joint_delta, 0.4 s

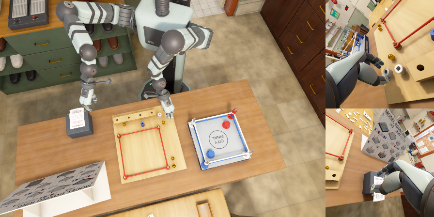R joints 129 33 60 102 61 5 -22, 562 -170 193, 0 0 -100, 100 -1 0, 18, tips 12 18 104, 13 61 105, 5 36 62, -8 34 55. L joints 134 -11 33 127 52 0 78, 414 160 45, 0 -1 -100, -62 -79 1, 33, tips 13 -17 105, 20 -62 106, 6 -62 105, -8 -34 55. Torso joints 756. Base. Camera 837 313 1137, -37 -15 -92, -36 93 -1

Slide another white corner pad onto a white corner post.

R500500500501500500501501t500500500i500500500m500500500r500499499 L459502501490522525510500t500500500i500500500m500500500r500500500 B500500500
